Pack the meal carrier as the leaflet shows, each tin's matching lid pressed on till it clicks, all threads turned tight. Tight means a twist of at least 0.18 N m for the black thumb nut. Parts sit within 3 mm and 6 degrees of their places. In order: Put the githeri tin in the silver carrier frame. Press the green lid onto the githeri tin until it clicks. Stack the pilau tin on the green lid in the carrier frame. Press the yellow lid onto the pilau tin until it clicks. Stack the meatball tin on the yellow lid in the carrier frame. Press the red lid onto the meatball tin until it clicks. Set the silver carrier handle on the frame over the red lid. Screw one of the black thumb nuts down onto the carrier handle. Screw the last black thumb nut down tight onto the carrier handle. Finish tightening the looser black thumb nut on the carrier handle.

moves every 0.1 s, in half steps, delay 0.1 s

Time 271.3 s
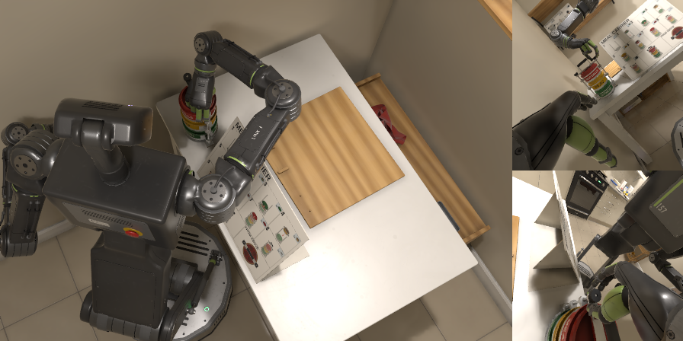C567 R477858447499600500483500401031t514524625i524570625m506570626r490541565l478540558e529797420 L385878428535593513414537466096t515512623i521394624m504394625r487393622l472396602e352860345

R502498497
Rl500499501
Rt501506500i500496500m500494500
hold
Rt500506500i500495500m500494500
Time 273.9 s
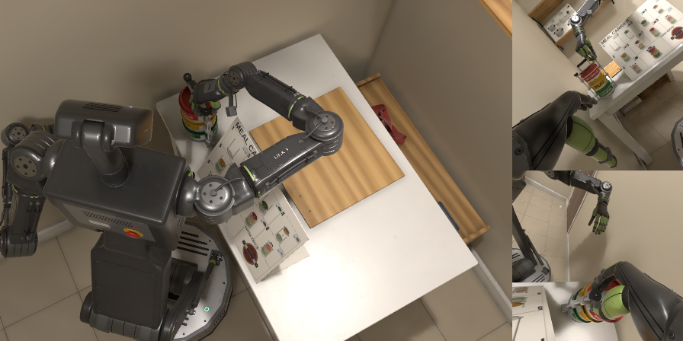C567 R477858446500600500401500511018t515531624i524564625m506565626r490542556l478541551e554794396 L385878427535593513413537467096t515512623i521394624m504394625r487393622l472396602e352861345

hold
Rt501509497i499496499m500493497
Rt500503499i500499499m500498499
Rt500499500i500501500m500501500
Rt500497500i500503500m500503500
Rt500495500i500505500m500505500
Rt500493500i500507500m500505499r500498503l500499504
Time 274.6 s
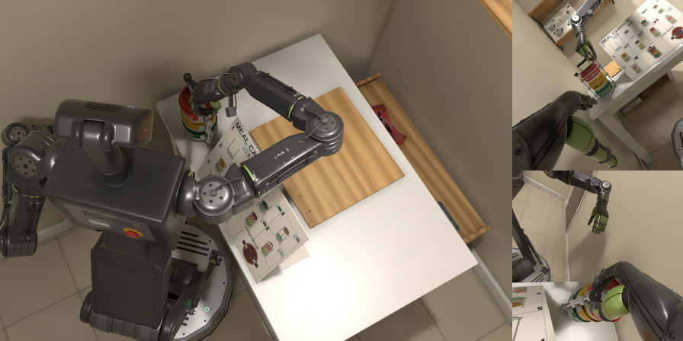C567 R477858446500600500401500511023t515529625i524566625m506567626r490543556l478542551e554793396 L385878427535593513413537467096t515512623i521394624m504394625r487393622l472396602e352861345

Rt500495500i500503500m500503499r500498506l500499503
Rt500498500m501500500r500499504l501498506
R500498497500494500500r500500503l500499503
R501498498500458500500r500500502e483506524
R500500500501418498500l500500502
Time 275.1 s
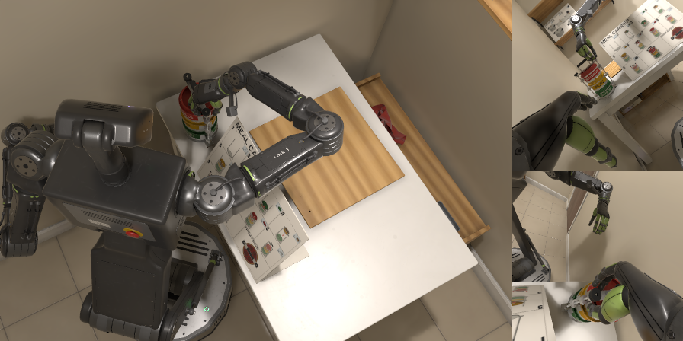C567 R477858446500600500400500506032t515523624i524570625m506570626r490541561l478540556e554794396 L385878427535593513413537467096t515512623i521394624m504394625r487393622l472396602e352861345

R497500500500398500500r500500502
R497500500500396500500r500500502e435514571
R497498500500394500500r500500502l501500502
R497498498500394500500r500500502e425498564
R498498496501396498500
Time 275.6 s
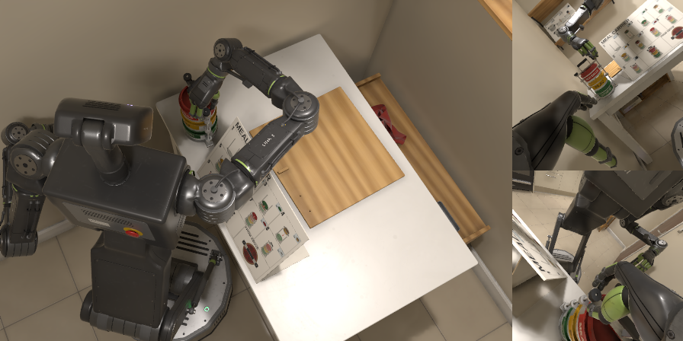C567 R477858447499600500436500423032t515523624i524570625m507570626r490541564l479539559e540797412 L385878428535593513413537466096t515512623i521394624m504394625r487393622l472396602e352860345

R500498497501404498500r500499501
R501498498500438497500e456492528
R501498498500476497500
hold
hold
